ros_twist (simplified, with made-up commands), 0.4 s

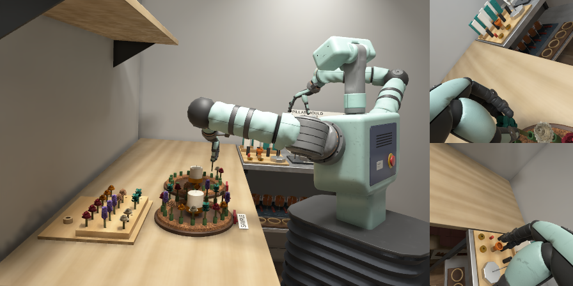R 456 -364 310, 0 0 -100, 100 0 0, 81, tips 13 -10 103, 18 89 104, 3 90 105. L 575 68 112, 0 -2 -100, -56 83 -1, 13, tips 13 -26 105, 20 -50 105, 6 -52 105. Base. Camera -383 1085 454, 67 -71 -20, -72 -69 7

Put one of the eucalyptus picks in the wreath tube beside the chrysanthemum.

right_twist: {linear: {x: 0.000, y: 0.000, z: 0.000}, angular: {x: 0.00, y: 0.00, z: 0.00}}
right_gripper: {position: 0.081}
right_thumb: {thumb_x: 0.000, thumb_y: 0.000, thumb_z: 0.000}
right_index: {index_x: 0.000, index_y: 0.000, index_z: 0.000}
right_middle: {middle_x: 0.000, middle_y: 0.000, middle_z: 0.000}
left_twist: {linear: {x: 0.005, y: -0.004, z: -0.050}, angular: {x: 0.00, y: 0.00, z: 0.00}}
left_gripper: {position: 0.000}
left_thumb: {thumb_x: 0.000, thumb_y: 0.000, thumb_z: 0.000}
left_index: {index_x: 0.000, index_y: 0.000, index_z: 0.000}
left_middle: {middle_x: 0.000, middle_y: 0.000, middle_z: 0.000}
cmd_vel: {linear: {x: 0.000, y: 0.000}, angular: {z: 0.000}}
